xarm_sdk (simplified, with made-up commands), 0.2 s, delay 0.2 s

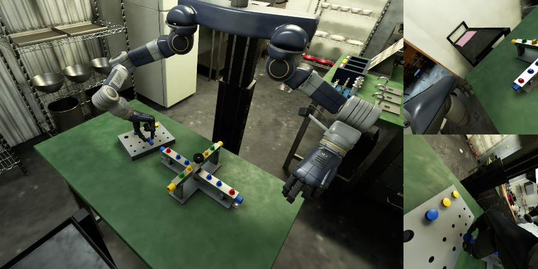R 359 -192 917, 13 35 -93, -93 36 0, 9, tips 16 29 124, 16 61 126, 6 45 63, -10 43 56, -22 42 51. L 442 377 1059, 0 -1 -100, -94 35 -1, 37, tips 15 -21 125, 23 -72 125, 6 -73 125, -10 -40 66, -21 -39 60. Base. Camera 881 301 1527, -69 -33 -64, -48 88 6
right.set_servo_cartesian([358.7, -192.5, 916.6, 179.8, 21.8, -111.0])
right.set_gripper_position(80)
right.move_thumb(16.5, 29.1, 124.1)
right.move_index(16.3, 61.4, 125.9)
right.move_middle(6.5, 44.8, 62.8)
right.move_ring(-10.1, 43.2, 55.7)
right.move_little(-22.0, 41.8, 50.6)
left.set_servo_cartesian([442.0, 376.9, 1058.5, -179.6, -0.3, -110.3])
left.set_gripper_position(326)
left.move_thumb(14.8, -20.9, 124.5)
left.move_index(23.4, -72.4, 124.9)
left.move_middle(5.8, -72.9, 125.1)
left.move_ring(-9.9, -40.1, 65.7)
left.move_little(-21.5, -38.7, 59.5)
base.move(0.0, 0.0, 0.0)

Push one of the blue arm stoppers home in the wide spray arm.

right.set_servo_cartesian([357.1, -176.0, 905.2, 180.0, 29.0, -101.0])
right.set_gripper_position(0)
right.move_thumb(18.4, 44.3, 119.9)
right.move_index(18.3, 44.5, 119.7)
right.move_middle(6.4, 44.9, 62.7)
right.move_ring(-10.3, 43.5, 55.5)
right.move_little(-21.5, 41.6, 51.1)
left.set_servo_cartesian([442.0, 376.7, 1058.8, -179.6, -0.2, -110.3])
left.move_thumb(14.8, -20.3, 124.5)
left.move_middle(5.7, -73.0, 125.1)
left.move_ring(-9.9, -40.0, 65.4)
left.move_little(-21.2, -38.7, 59.5)
base.move(-0.1, 0.0, 0.0)
